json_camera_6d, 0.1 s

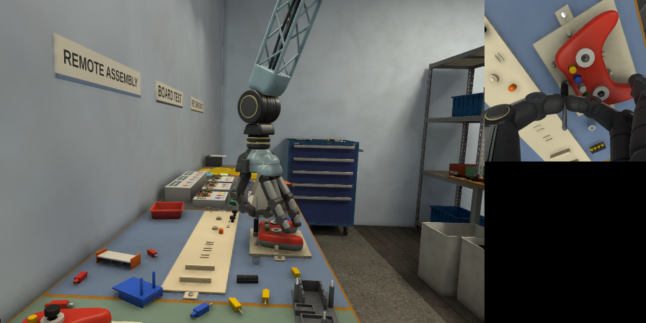R 37 141 821, -2 99 11, 83 8 -56, 0, tips 0 -13 157, 30 98 175, 0 9 159, -30 102 174. Camera 1103, 3 -99 -11
{"arm": {"position": [0.037, 0.141, 0.821], "rotation": [0.562, -0.083, 0.823, 0.827, 0.079, -0.556], "gripper": 0.000, "thumb": [0.000, -0.013, 0.157], "index": [0.030, 0.098, 0.175], "middle": [0.000, 0.009, 0.159], "ring": [-0.030, 0.102, 0.174]}}

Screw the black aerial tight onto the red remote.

{"arm": {"position": [0.037, 0.142, 0.820], "rotation": [0.739, -0.065, 0.671, 0.674, 0.101, -0.732], "gripper": 0.000, "thumb": [0.000, 0.001, 0.147], "index": [0.030, 0.098, 0.175], "middle": [0.000, -0.016, 0.142], "ring": [-0.030, 0.108, 0.169]}}
